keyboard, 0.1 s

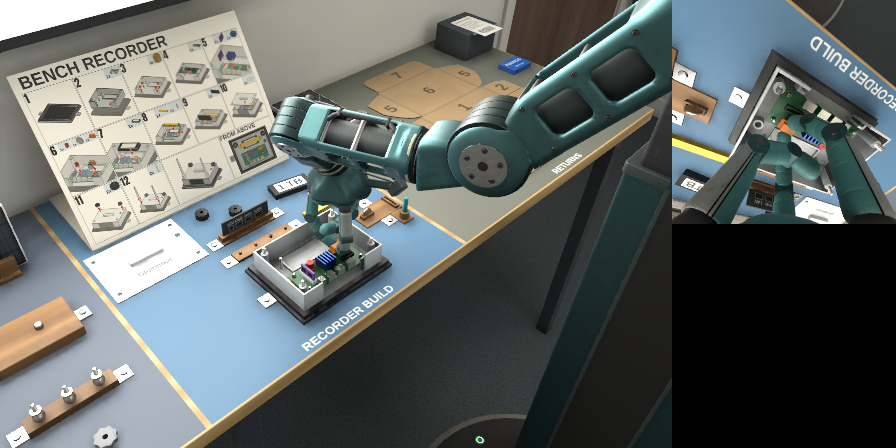R 10 642 710, 2 100 -6, -73 -3 -68, 21, tips 0 29 108, 12 7 153, -11 6 152. Base. Camera 1486, 0 65 76, 100 -1 0

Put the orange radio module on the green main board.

> z6 index 1 1 0 middle -1 1 0
